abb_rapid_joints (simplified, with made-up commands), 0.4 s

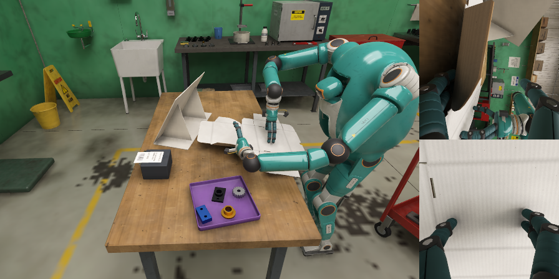R joints 76 36 -77 104 73 -82 -3, 384 -38 825, 0 2 -100, 6 100 2, 115, tips 0 -67 146, 12 65 147, -12 66 146. L joints 48 28 -26 48 130 -69 81, 579 77 887, 17 -98 -8, 1 -8 100, 110, tips 0 64 145, 12 -63 147, -12 -63 147. Torso joints 483. Base. Camera 710 1049 1495, -1 -84 -54, -100 2 -2
T_ROB_R: MoveAbsJ [76.0,35.9,-77.2,104.1,73.3,-82.0,-2.6], v10, fine, tool0;
T_ROB_R: g_MoveTo 115.1;
T_ROB_R: Set_thumb [0.0,-66.8,145.6];
T_ROB_R: Set_index [11.5,65.0,146.8];
T_ROB_R: Set_middle [-11.5,65.8,146.3];
T_ROB_L: MoveAbsJ [48.2,27.9,-25.7,47.9,130.1,-68.7,81.2], v10, fine, tool0;
T_ROB_L: g_MoveTo 110.2;
T_ROB_L: Set_thumb [0.0,64.3,145.4];
T_ROB_L: Set_index [11.5,-63.1,146.5];
T_ROB_L: Set_middle [-11.5,-62.9,146.9];
Set_torso [483.2];
Set_base [0.0,0.0,0.0];

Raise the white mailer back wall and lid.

T_ROB_R: MoveAbsJ [75.7,35.8,-77.4,104.1,72.8,-81.7,-2.5], v10, fine, tool0;
T_ROB_R: Set_thumb [0.0,-66.9,145.6];
T_ROB_R: Set_index [11.5,65.3,146.7];
T_ROB_R: Set_middle [-11.5,65.7,146.3];
T_ROB_L: MoveAbsJ [48.3,27.9,-25.7,47.8,130.1,-68.7,81.1], v10, fine, tool0;
T_ROB_L: g_MoveTo 109.7;
T_ROB_L: Set_thumb [0.0,64.2,145.4];
T_ROB_L: Set_index [11.5,-63.4,146.6];
T_ROB_L: Set_middle [-11.5,-62.3,146.8];
Set_base [0.1,0.3,0.0];
